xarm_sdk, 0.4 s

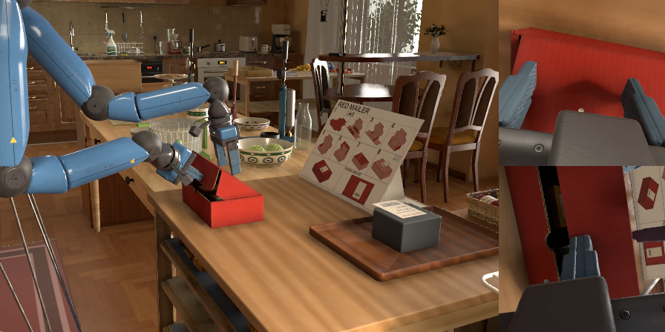R 512 -22 900, 71 46 -52, 59 0 81, 0. L 630 33 899, 19 0 -98, 1 -100 0, 90. Base. Camera 65 -1351 1310, 40 88 -27, 91 -41 1
right.set_servo_cartesian([511.9, -21.7, 899.6, 122.9, -15.8, 113.0])
right.set_gripper_position(0)
left.set_servo_cartesian([629.5, 32.8, 899.5, -179.9, -10.7, 0.6])
left.set_gripper_position(816)
base.move(0.0, 0.0, 0.0)

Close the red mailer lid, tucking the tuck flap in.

right.set_servo_cartesian([499.8, -24.4, 885.3, 122.8, -15.7, 112.9])
left.set_servo_cartesian([619.2, 33.3, 876.3, -179.9, -10.0, 0.5])
base.move(0.0, 0.1, 0.0)
